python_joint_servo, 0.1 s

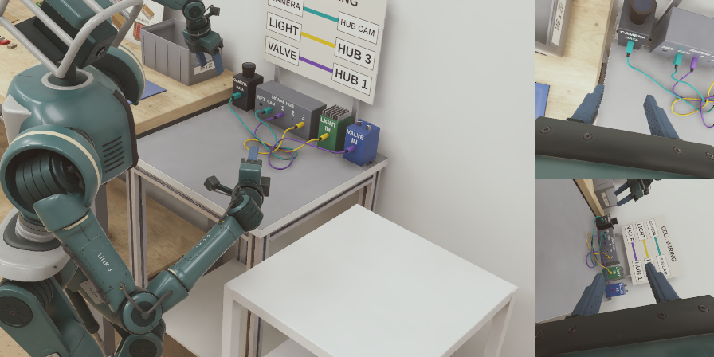R joints 29 10 -42 101 -87 47 -144, 405 143 168, 0 100 1, 1 -1 100, 60. L joints 30 134 -62 104 114 -44 29, 241 664 177, 24 27 -93, 77 -64 1, 60. Torso joints 402. Base. Camera 489 -1444 1100, -3 85 -52, 100 7 6
right.servo_j([0.511, 0.168, -0.732, 1.762, -1.513, 0.821, -2.520])
right.gripper.move(0.060)
left.servo_j([0.519, 2.330, -1.075, 1.811, 1.983, -0.767, 0.508])
left.gripper.move(0.060)
torso.move(0.402)
base.move(0.000, 0.000, 0.000)

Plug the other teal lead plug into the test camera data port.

right.servo_j([0.513, 0.168, -0.733, 1.764, -1.517, 0.819, -2.514])
left.servo_j([0.537, 2.400, -1.085, 1.874, 2.023, -0.778, 0.492])
left.gripper.move(0.061)
torso.move(0.401)
